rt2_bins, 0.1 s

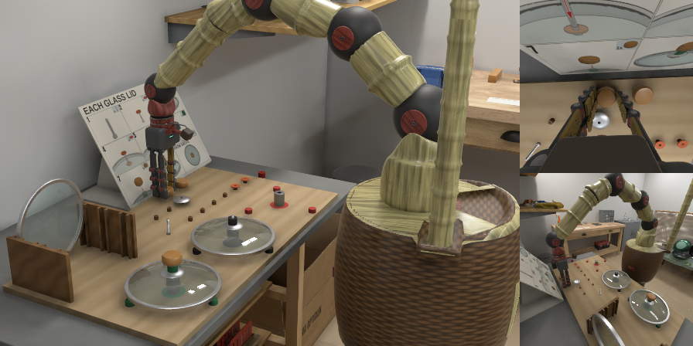R 719 -195 42, -1 0 -100, -17 -99 0, 40. Base. Camera -52 1391 772, 28 -89 -37, -95 -30 1

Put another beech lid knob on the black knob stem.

0 121 134 137 127 127 137 193 128 128 128
